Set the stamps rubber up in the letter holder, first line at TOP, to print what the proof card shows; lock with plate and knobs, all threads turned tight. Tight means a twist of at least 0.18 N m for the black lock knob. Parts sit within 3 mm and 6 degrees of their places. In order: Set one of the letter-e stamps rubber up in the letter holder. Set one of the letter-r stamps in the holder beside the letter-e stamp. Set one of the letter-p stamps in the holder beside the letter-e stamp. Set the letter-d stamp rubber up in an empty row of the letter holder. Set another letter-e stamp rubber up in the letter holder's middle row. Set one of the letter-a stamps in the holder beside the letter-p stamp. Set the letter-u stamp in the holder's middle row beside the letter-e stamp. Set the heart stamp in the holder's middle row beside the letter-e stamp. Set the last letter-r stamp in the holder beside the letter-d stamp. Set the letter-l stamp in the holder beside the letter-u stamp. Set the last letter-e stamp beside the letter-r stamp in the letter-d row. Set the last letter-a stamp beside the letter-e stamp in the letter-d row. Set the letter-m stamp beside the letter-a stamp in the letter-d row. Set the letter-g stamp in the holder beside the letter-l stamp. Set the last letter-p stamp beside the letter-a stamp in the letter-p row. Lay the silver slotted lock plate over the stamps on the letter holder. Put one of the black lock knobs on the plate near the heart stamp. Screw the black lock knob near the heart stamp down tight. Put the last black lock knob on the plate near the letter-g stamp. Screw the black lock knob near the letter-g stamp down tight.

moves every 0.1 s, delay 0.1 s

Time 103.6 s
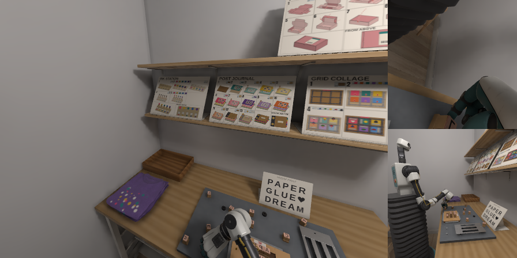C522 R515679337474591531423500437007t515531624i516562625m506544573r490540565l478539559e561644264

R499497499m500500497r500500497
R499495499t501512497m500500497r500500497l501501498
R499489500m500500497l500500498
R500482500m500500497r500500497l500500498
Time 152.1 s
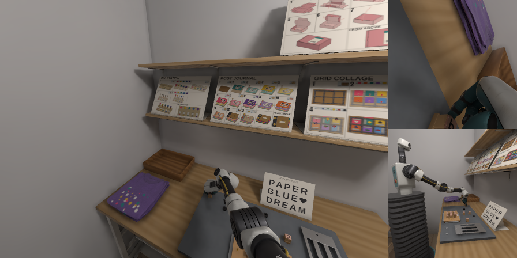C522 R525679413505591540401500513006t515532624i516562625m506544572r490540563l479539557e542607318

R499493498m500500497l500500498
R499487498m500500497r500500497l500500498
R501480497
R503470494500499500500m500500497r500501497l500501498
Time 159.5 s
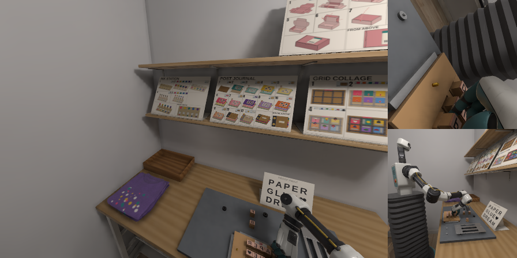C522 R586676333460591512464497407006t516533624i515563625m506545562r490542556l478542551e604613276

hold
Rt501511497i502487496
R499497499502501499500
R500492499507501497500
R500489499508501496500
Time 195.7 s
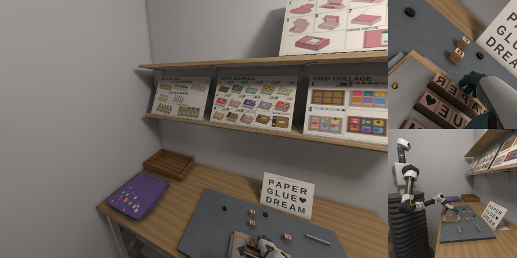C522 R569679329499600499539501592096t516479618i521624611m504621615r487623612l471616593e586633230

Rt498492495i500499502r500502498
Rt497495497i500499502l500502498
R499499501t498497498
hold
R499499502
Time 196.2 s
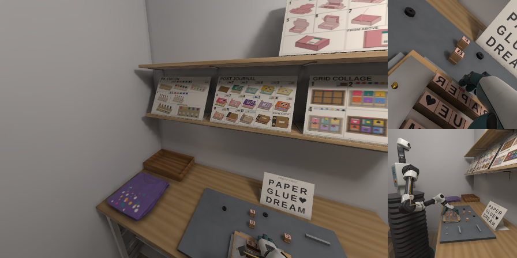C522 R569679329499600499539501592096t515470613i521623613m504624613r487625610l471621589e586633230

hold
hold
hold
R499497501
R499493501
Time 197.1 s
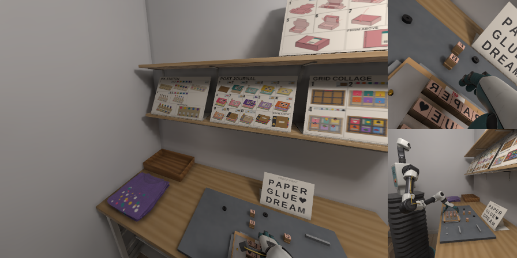C522 R570672330499600500539501592096t515470613i521623613m504624613r487625610l471621589e591630233

R498486500
R498493500
R498498501
hold
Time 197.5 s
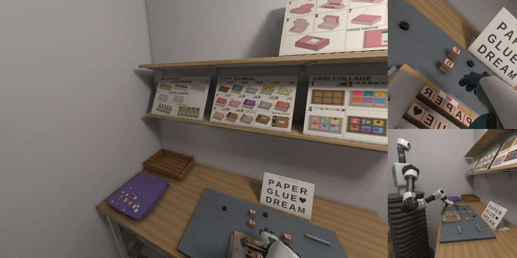C522 R569668330499600499539501592096t515470613i521623613m504624613r487625610l471621589e594628234

hold
Ri499499501m500498501
Rt500504503i498495504m500483504r500489505l500497503
Rt500511507i496489508m500442494r500451505l501478514
Rt499516509i495485509m501429473r502422479l505438511
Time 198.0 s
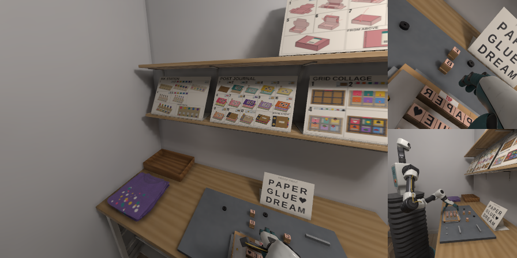C522 R569668330499600499539501592096t515471614i520621615m504613616r487618613l471619591e594628234

Rt501514507i496487507m502445461r502432455l508424481
Rt503509505m502475468r503465457l507445457
Rt501504502l503480462
Rt499501501m501497493l500498482
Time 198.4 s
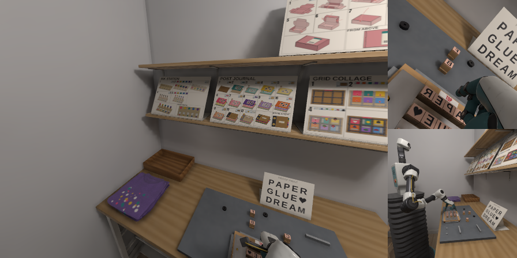C522 R569668330499600499539501592075t517487623i515607623m506545579r489540573l478539570e594628234

Rt498503501i500498501r500500495l501500495
R501499504500498499500t499513501i500488502
R505499510500495499500
R511499521500491500500t500513500i500486500l500500499
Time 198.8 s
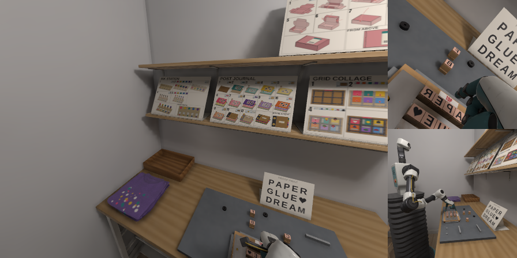C521 R570668331500600499537500593061t515495625i515598625m506544574r490540567l479539560e598625237

R518499532500487500500t500511500i500489500
R524500540500484500500t500513500i500489500
R526500545500481500500t500514500i500487500
R527498547500480500500t500512500i500488500
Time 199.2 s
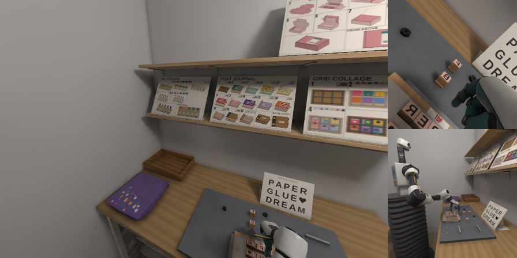C522 R579669345500600499517501598038t515511624i515584626m506544574r490540567l479539559e614607252

R527497547500480500500t500510500i500489500
R526498545501481500500t500501500i500498500r500500499
R525499543501482500500t500505499i500493499m500500498r500501498l500500499
R525499541501483500500t500499500i500499500m499500500r501500500l501500500
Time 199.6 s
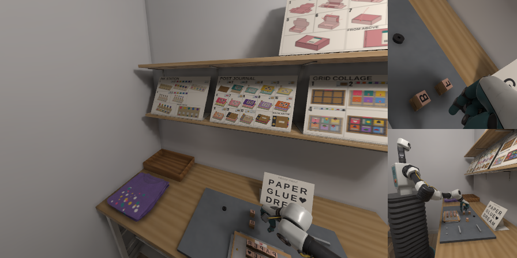C522 R591669365500600499488501599023t515520624i515573625m506544574r490540566l478539559e611608265

R522501537501484500500t500504499i500494499r500500499
R518503532501486500500t500499500i500501500m500500501r500500501
R511509521501490499500t500505499i500495499r500500499
R504516510501494499500t500499500i500501500r500500501
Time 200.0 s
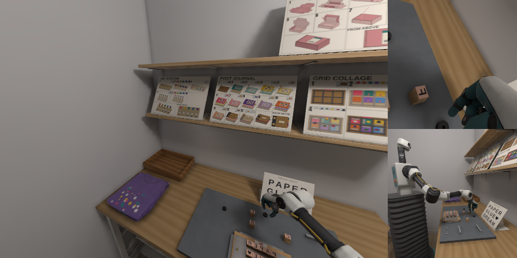C522 R600670380500600499467501594019t515522624i516570625m506543574r490540566l479539559e600614279

R500517502t500505500i500496500m500500499r500500499l500500499
R499512499t500499501i500502501m500501500l499500500
R499505499t500502500i500498500m500500501r500500499l499500500
R499501499t500498500i500503500m500500501r500500501l500500501
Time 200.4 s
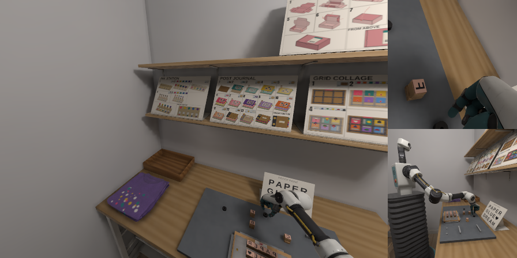C522 R601677381500600500464500593017t515525624i516568625m506544573r490540565l478539559e597617281

Rt500499500i499502500
hold
hold
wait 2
R500497498
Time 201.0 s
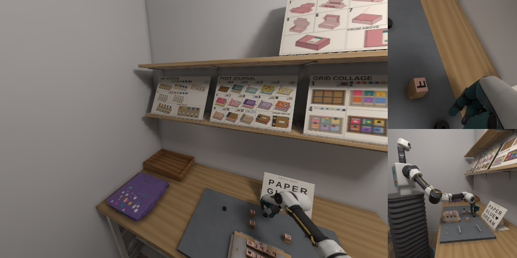C522 R601677381501600500464500593019t515523624i515570625m506543574r490540566l478539560e597617281

hold
hold
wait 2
R499501500
R499503501
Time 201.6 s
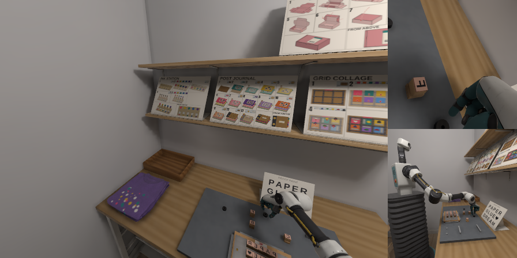C522 R601677381501600500464500593019t515523624i515570625m506543574r490540566l478539560e597617281

R499503502
R499503502500500500500
R499504501
R499503501
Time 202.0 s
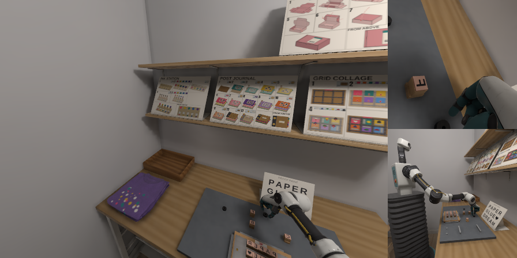C522 R601680382500600500464500593019t515523624i515570625m506543574r490540566l478539560e594618283

R499503500
R499504499
R499504499
R499504499
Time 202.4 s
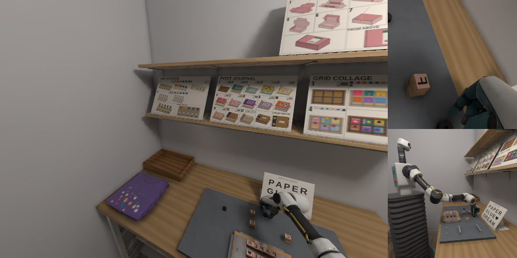C522 R601682382500600500464500593019t515523624i515570625m506543574r490540566l478539560e593619284

R499504499
R499502499
R499498498
hold
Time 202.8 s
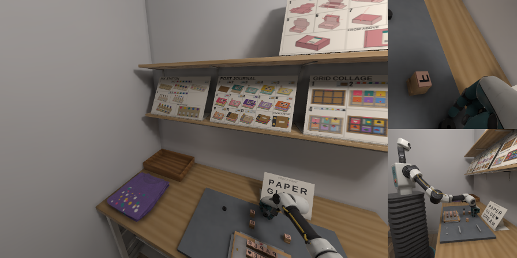C522 R602683383500600500464500593018t515523624i515570625m506543574r490540566l478539560e593619285

hold
hold
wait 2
Rt500505500i500495500
hold
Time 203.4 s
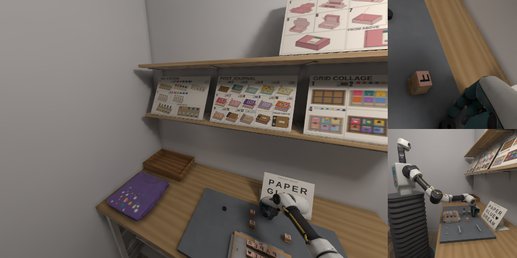C522 R601683382500600500464500593018t515524624i515570625m506543574r490540566l478539560e593619284

Ri500495500
Rt500504500i501494500
hold
Rt500503500i501494499
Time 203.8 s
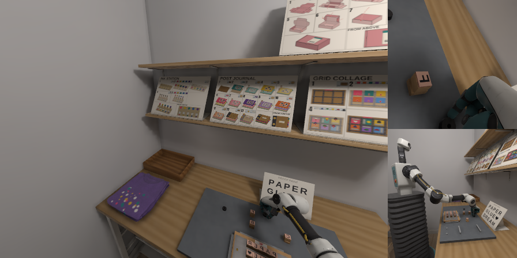C522 R601683383500600500464500593010t515529624i515566626m506543574r490540566l478539560e593619284

Rt500501500i500496499
Rt500505499i500493498m500500498r500500498l501500499
Rt501507498i501492498m500500497r500500497l501500497
Ri501492498m500500497
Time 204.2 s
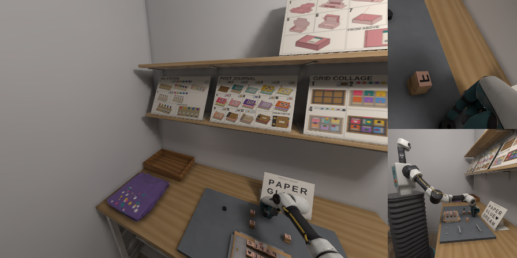C522 R601683382500600500464500593009t515530624i515564625m506544572r490540565l479539559e593619284

Ri501492498m500500497r500500497l501500497
R499497499t500507498m500500497r500500497l500500497
R499496499m500500497
R499492500m500500497r500500497l500500498
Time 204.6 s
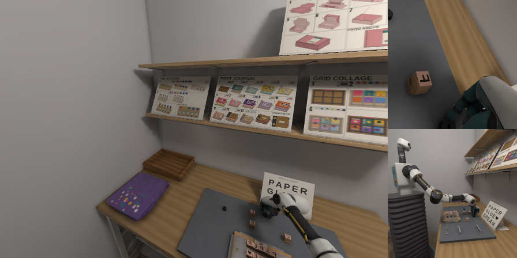C522 R601683382500600500464500593009t515530624i515563625m507544569r490540561l479539555e593619284

R499486500
R499479499m500500497r500501498l500501498
R499470498
R499467499
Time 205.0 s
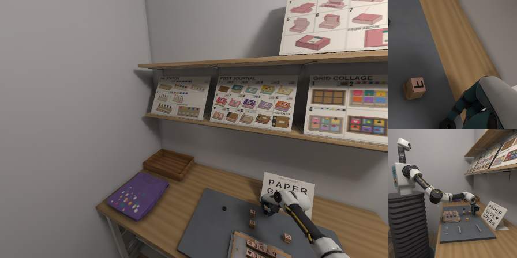C522 R601675382500600500464500593009t515530624i515563625m507544566r490541559l479540553e597616282

R499472499m500501499r499501499l500501499
R499482499
R499490499
hold
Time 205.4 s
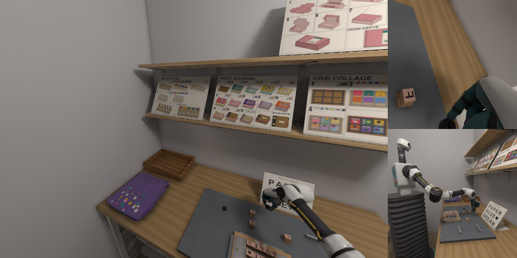C522 R601667382500600500464500593009t515530624i515563625m507545565r490541558l478541552e601613281

hold
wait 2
B500502497
B502511487
B504524471
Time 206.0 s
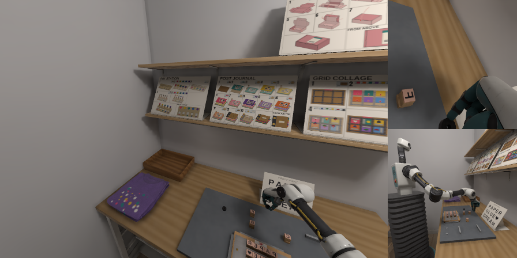C522 R601667382500600500464500593009t515530624i515563625m507545565r490541558l478541552e599613280

B507536455
B509545443
B511551437
B511552435
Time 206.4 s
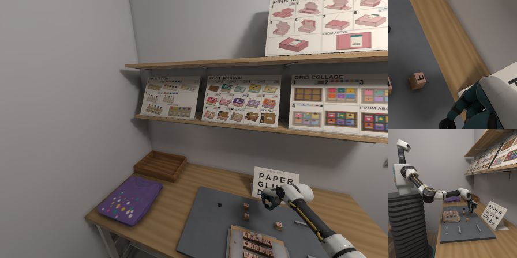C522 R600666382500600500464500593009t515530624i515563625m507545565r490541558l478541552e598613278

B510548439
B509542447
B506531460
R501500502 B503517478
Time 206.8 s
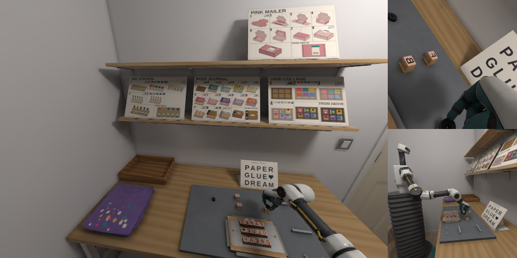C521 R603666383500600500464500593009t515530624i515563625m507545565r490541558l478541552e602613281

hold
hold
hold
hold
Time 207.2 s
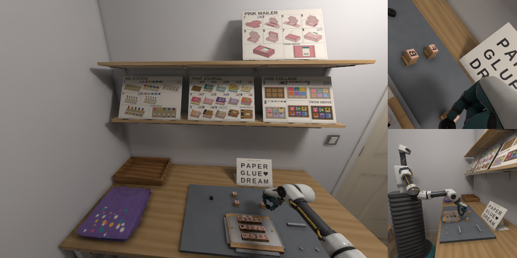C522 R602667383500600500464500593009t515530624i515563625m507545565r490541558l478541552e601613282

hold
hold
hold
hold
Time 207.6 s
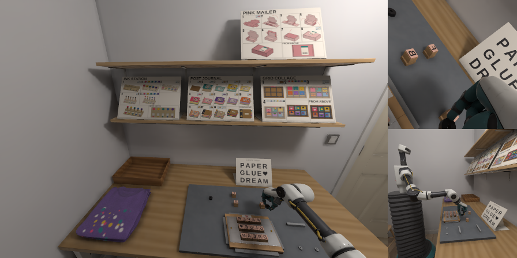C522 R601666383500600500464500593009t515530624i515563625m507545565r490541558l478541552e601613281

hold
R490499496500493500500
R478499492500484500500
R462499487500471500500
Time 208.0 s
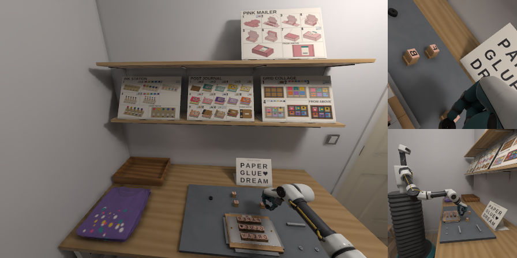C522 R598667381500600500457500590009t515530624i515563625m507545565r490541558l478541552e600613281

R448500483500459500500
R440500480500452500500
R437500479500450500500
R436500480499449501500
